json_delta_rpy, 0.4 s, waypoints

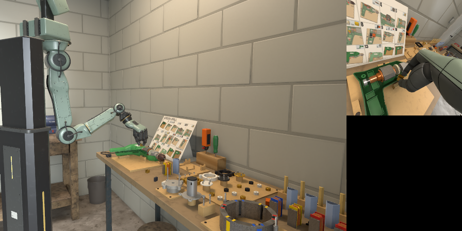R 457 -290 113, 17 -2 -99, 9 -99 3, 3, tips 20 41 148, 21 72 150, 8 54 76, -14 51 67. Base. Camera -816 -1155 431, 89 44 -9, 45 -89 1

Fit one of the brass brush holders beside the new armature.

{"arm": {"position": {"x": 21.8, "y": 2.2, "z": 7.4}, "rotation": {"roll": 0.0, "pitch": -0.3, "yaw": 17.8}, "grip": 0.00, "thumb": {"thumb_x": 1.1, "thumb_y": 10.4, "thumb_z": -2.9}, "index": {"index_x": 1.9, "index_y": -10.2, "index_z": -3.0}, "middle": {"middle_x": -0.1, "middle_y": -0.8, "middle_z": 0.6}, "ring": {"ring_x": 0.0, "ring_y": 0.0, "ring_z": -0.1}}}
